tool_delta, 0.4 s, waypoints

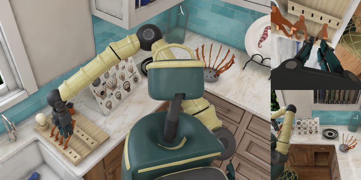R -333 985 787, 0 100 0, 75 0 -66, 22. Base. Camera 1143, 1 66 75, 100 -1 0

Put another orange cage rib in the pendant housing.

R526500516500499501500 B500500500
